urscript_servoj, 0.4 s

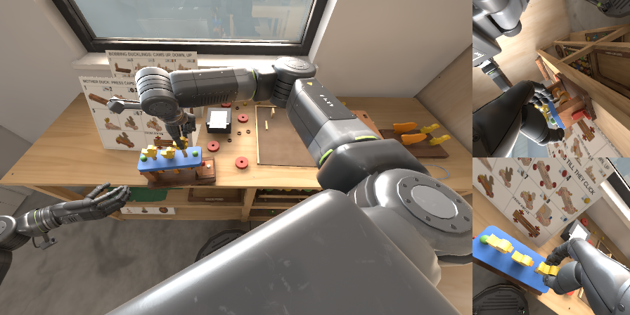R joints 86 21 -84 104 66 -101 101, 435 -24 194, -25 10 -96, 90 -35 -27, 13, tips 14 32 124, 24 59 126, 7 60 125, -10 42 56, -22 41 51. L joints 9 55 -17 99 126 -66 -167, 415 223 113, 70 -65 -31, 70 71 10, 59, tips 15 -10 124, 22 -84 125, 4 -84 125, -12 -85 122, -27 -86 109. Torso joints 324. Base. Head -27 55. Camera 65 -30 603, 49 -26 -83, -46 -89 1
servoj([1.5097, 0.3585, -1.4579, 1.8190, 1.1492, -1.7560, 1.7714]) # right
rq_move(221) # right
set_thumb([0.014, 0.032, 0.124]) # right
set_index([0.024, 0.059, 0.126]) # right
set_middle([0.007, 0.060, 0.125]) # right
set_ring([-0.010, 0.042, 0.056]) # right
set_little([-0.022, 0.041, 0.051]) # right
servoj([0.1533, 0.9640, -0.2968, 1.7253, 2.1974, -1.1463, -2.9116]) # left
rq_move(98) # left
set_thumb([0.015, -0.010, 0.124]) # left
set_index([0.022, -0.084, 0.125]) # left
set_middle([0.004, -0.084, 0.125]) # left
set_ring([-0.012, -0.085, 0.122]) # left
set_little([-0.027, -0.086, 0.109]) # left
set_torso([0.324])
set_base([0.000, 0.000, 0.0000])
set_head([-0.4751, 0.9679])

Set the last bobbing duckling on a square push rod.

servoj([1.5182, 0.3477, -1.4733, 1.8083, 1.1545, -1.7449, 1.7774]) # right
rq_move(254) # right
set_thumb([0.017, 0.047, 0.119]) # right
set_index([0.022, 0.050, 0.123]) # right
set_middle([0.006, 0.053, 0.123]) # right
set_little([-0.021, 0.041, 0.051]) # right
servoj([0.1533, 0.9635, -0.2969, 1.7237, 2.1975, -1.1470, -2.9133]) # left
rq_move(97) # left
set_thumb([0.015, -0.010, 0.125]) # left
set_index([0.021, -0.084, 0.125]) # left
set_base([0.000, 0.000, 0.0004])
set_head([-0.4762, 0.9672])
